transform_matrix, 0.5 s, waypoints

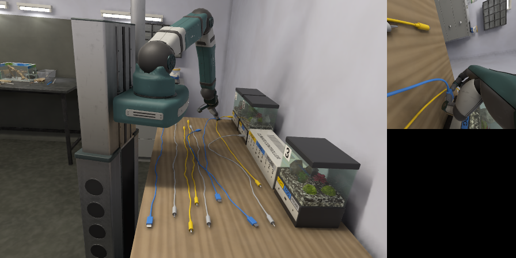R 262 601 39, 51 18 -84, -31 95 1, 4, tips 19 32 107, 18 58 109, 7 44 62. Base. Camera 277 -789 491, -10 93 -35, 99 14 8
matrix: -0.801 -0.310 0.513 0.262 -0.254 0.951 0.177 0.601 -0.542 0.011 -0.840 0.039; gripper: 0.004; thumb: 0.019 0.032 0.107; index: 0.018 0.058 0.109; middle: 0.007 0.044 0.062
base: 0.000 0.000 0.000

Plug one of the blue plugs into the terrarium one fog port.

matrix: -0.840 -0.210 0.499 0.322 -0.168 0.977 0.130 0.628 -0.515 0.025 -0.857 0.033; gripper: 0.000; thumb: 0.019 0.048 0.097; index: 0.022 0.039 0.095; middle: 0.007 0.045 0.063
